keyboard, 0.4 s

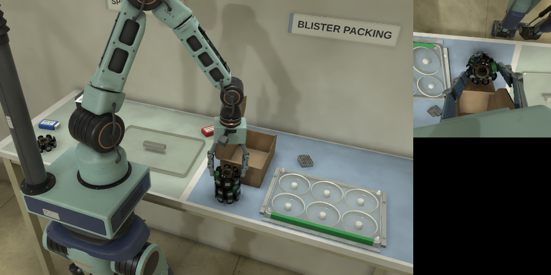R 74 789 970, -1 100 -1, -100 -1 2, 86. Base. Camera 897, 0 56 83, 100 -1 0

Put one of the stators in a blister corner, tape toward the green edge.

> d1 r32 x10
